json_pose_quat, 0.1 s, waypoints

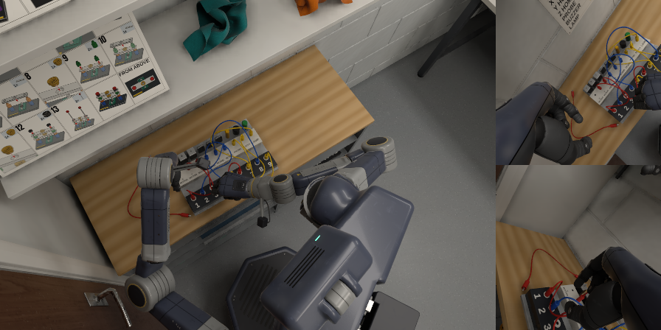R 376 -177 192, 38 12 -92, 88 27 39, 11, tips 15 28 124, 15 66 125, 6 43 74, -10 40 66, -21 39 60. L 462 -112 402, -19 23 -95, -61 73 30, 12, tips 15 -28 124, 15 -66 125, 6 -43 74, -10 -40 66, -21 -39 60. Base. Camera 156 74 1444, 14 -29 -95, -89 -46 1
{"right": {"position": [0.376, -0.177, 0.192], "rotation": [0.119, 0.582, 0.788, 0.162], "gripper": 0.011, "thumb": [0.015, 0.028, 0.124], "index": [0.015, 0.066, 0.125], "middle": [0.006, 0.043, 0.074], "ring": [-0.010, 0.040, 0.066], "little": [-0.021, 0.039, 0.060]}, "left": {"position": [0.462, -0.112, 0.402], "rotation": [0.052, 0.338, -0.929, -0.142], "gripper": 0.012, "thumb": [0.015, -0.028, 0.124], "index": [0.015, -0.066, 0.125], "middle": [0.006, -0.043, 0.074], "ring": [-0.010, -0.040, 0.066], "little": [-0.021, -0.039, 0.060]}, "base": [0.000, 0.000, 0.000]}

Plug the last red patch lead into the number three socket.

{"right": {"position": [0.376, -0.176, 0.192], "rotation": [0.120, 0.584, 0.787, 0.160], "gripper": 0.012, "index": [0.014, 0.066, 0.126], "little": [-0.022, 0.040, 0.059]}, "left": {"position": [0.462, -0.111, 0.402], "rotation": [0.053, 0.338, -0.929, -0.139], "middle": [0.007, -0.043, 0.073], "ring": [-0.010, -0.041, 0.066]}, "base": [0.004, -0.019, 0.117]}
